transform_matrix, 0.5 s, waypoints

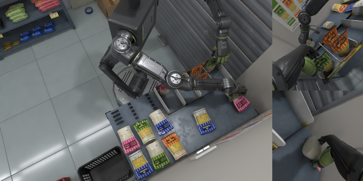R 728 -75 39, 38 -22 -90, 50 87 0, 66, tips 15 7 125, 24 89 125, 7 88 125, -10 41 62, -21 39 56. L 525 74 126, -3 -3 -100, -59 80 -1, 46, tips 14 -16 124, 21 -77 125, 4 -77 125, -13 -77 121, -27 -79 109. Base. Camera 388 -696 1170, -20 33 -92, 91 42 -4
right matrix: -0.776 0.501 0.383 0.728 0.450 0.865 -0.220 -0.075 -0.442 0.002 -0.897 0.039; gripper: 0.066; thumb: 0.015 0.007 0.125; index: 0.024 0.089 0.125; middle: 0.007 0.088 0.125; ring: -0.010 0.041 0.062; little: -0.021 0.039 0.056
left matrix: -0.804 -0.595 -0.026 0.525 -0.594 0.804 -0.032 0.074 0.040 -0.010 -0.999 0.126; gripper: 0.046; thumb: 0.014 -0.016 0.124; index: 0.021 -0.077 0.125; middle: 0.004 -0.077 0.125; ring: -0.013 -0.077 0.121; little: -0.027 -0.079 0.109
base: 0.000 0.000 0.000

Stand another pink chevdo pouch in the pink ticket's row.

right matrix: -0.776 0.501 0.383 0.690 0.450 0.865 -0.220 -0.092 -0.442 0.002 -0.897 0.115; gripper: 0.058; thumb: 0.015 0.011 0.125; index: 0.024 0.086 0.125; middle: 0.007 0.084 0.125; ring: -0.010 0.041 0.061; little: -0.021 0.040 0.055
left matrix: -0.799 -0.601 -0.019 0.521 -0.601 0.799 -0.034 0.081 0.036 -0.016 -0.999 0.184
